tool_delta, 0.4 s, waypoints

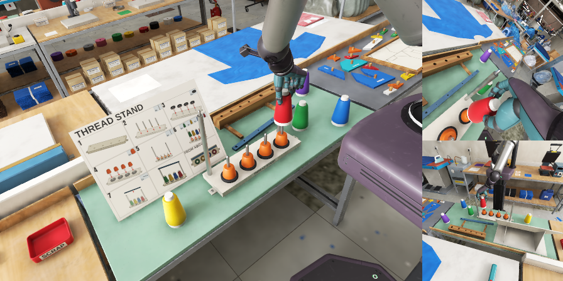R 179 474 748, 0 100 -1, 62 1 78, 38, tips 15 19 124, 24 72 126, 6 72 125, -10 42 56, -22 42 51. Base. Camera 690, -7 64 76, 99 11 0

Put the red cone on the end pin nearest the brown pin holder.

R500501534499500499485t501511498i499495499m500494498r500500500l501500500 B500501500
